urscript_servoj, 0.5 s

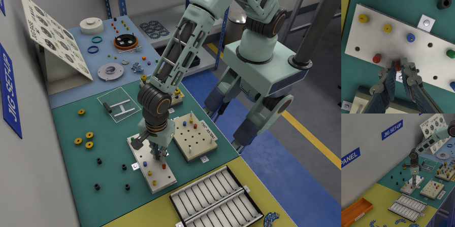R joints -17 46 -1 91 1 44 -20, 556 153 42, 0 0 -100, 57 -82 -1, 11. Torso joints 353. Base. Camera 724 527 756, -32 -56 -77, -87 49 0
servoj([-0.2929, 0.8041, -0.0166, 1.5798, 0.0245, 0.7612, -0.3417])
rq_move(234)
set_torso([0.353])
set_base([0.000, 0.000, 0.0000])

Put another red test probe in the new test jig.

servoj([-0.2860, 0.6779, -0.0156, 1.6158, 0.0196, 0.8510, -0.3444])
rq_move(255)
set_base([0.000, 0.000, 0.0001])
